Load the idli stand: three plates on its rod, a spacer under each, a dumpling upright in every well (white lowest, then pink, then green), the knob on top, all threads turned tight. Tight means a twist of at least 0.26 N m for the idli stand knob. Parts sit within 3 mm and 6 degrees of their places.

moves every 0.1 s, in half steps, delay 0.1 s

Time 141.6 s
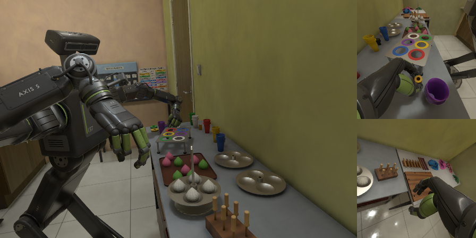C515 R469554367499600500583501445042t515518624i524576625m507575625r490540566l478539559e385532344 L479606602448581474456500590016t515470624i523438625m507438626r490459557l478459552e436543604

L503398473r500499499l500499499
L508414446501498503500
L513442416
L516466396499496502500t500488497m499507497r499499499
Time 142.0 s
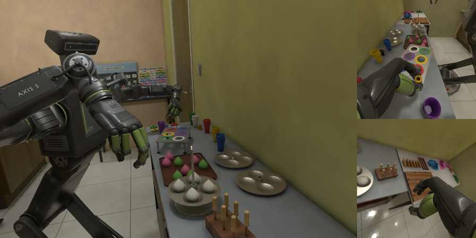C515 R468553367499600500583501445042t515518624i524576625m507575625r490540566l478539559e385532344 L480587594448581474455499589016t515470624i523438625m507438626r490458556l478458551e428544607

L516476392
L517478390497496501500
L517480390
L517480390498496499500
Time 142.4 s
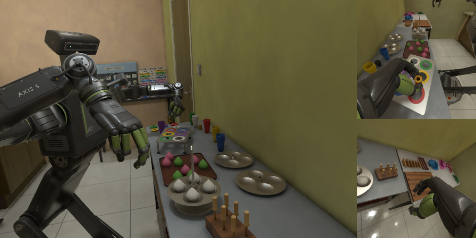C515 R469554366499600500583501445042t515518624i524576625m507575625r490540566l478539559e386532344 L484582571448581473453499588016t515470625i523438625m506439626r490457556l478458551e426545607

L517480390498496499500
L517480390499496502500
L517480390499496502500
L517480390498496499500
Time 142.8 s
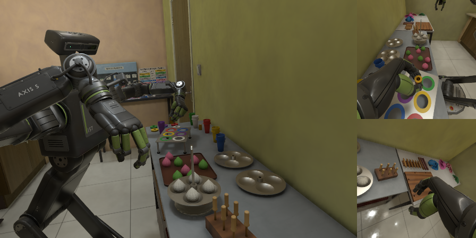C515 R469554366499600500583501445042t515518624i524576625m507575625r490540566l478539559e386532344 L488578548448581473451499587016t515470625i523438625m506439626r490457556l478458551e431542606

L517480390498496499500
L517480390499494502500
L517480390
L517482390498496499500
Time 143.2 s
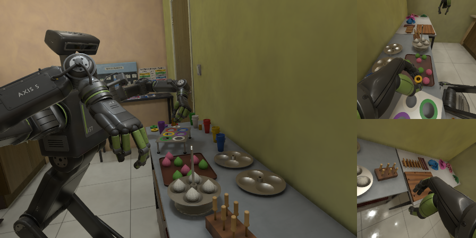C515 R469554366499600500583501445042t515518624i524576625m507575625r490540566l478539559e386532344 L492574524449581471449499586016t515470625i523438625m506439626r490457556l478458551e442538602

L517482390498496499500e566470459
L516480392e564466455
L516480392500496500500e567468445
L518480393500494500500e563468441
